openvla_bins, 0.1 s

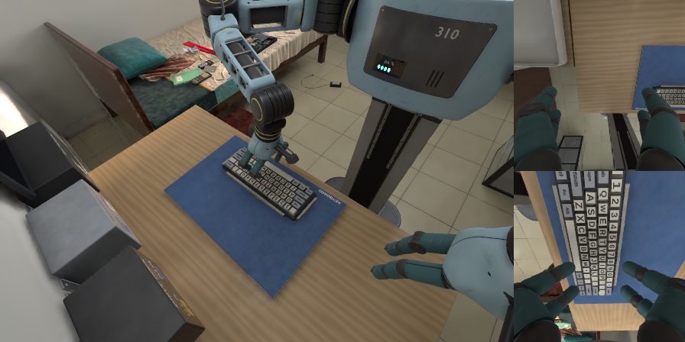R 17 -18 646, -5 51 86, -68 61 -40, 58, tips 19 -37 120, 19 36 120, -19 37 120, -19 -37 120. L 210 143 259, 9 61 79, -73 -50 47, 112, tips 19 66 131, 19 -66 131, -19 -66 131, -19 66 131. Base. Camera 606, -9 -61 -79

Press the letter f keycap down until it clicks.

121 122 121 123 132 126 137 128 128 128 128 128 128 128 128 128 128 128 128 128 128 128 128 128 128 255 128 128 128 128 128 128 128 128 128 128 128 128 128 128 128
